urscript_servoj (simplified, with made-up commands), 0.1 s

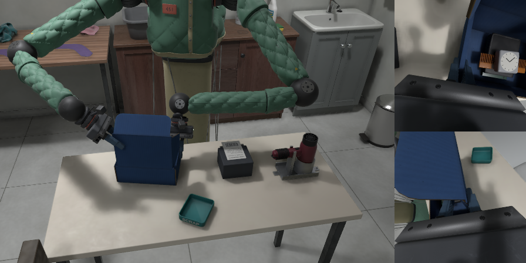R joints 52 53 -66 106 -75 53 -57, 725 -146 188, 1 77 -64, 100 1 3, 29. L joints 50 36 -85 121 -157 87 84, 628 42 59, 50 1 -87, 1 -100 -1, 9. Torso joints 809. Base. Camera 1678 204 964, -80 -7 -60, -9 100 0
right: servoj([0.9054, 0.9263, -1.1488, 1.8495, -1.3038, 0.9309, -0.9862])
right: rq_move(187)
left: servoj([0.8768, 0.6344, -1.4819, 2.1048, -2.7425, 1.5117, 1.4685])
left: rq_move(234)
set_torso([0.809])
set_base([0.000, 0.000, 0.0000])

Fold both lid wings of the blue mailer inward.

right: servoj([0.9057, 0.9262, -1.1495, 1.8497, -1.3056, 0.9303, -0.9841])
right: rq_move(188)
left: servoj([0.8772, 0.6341, -1.4822, 2.1040, -2.7412, 1.5118, 1.4671])
left: rq_move(176)
set_base([0.000, 0.000, -0.0003])
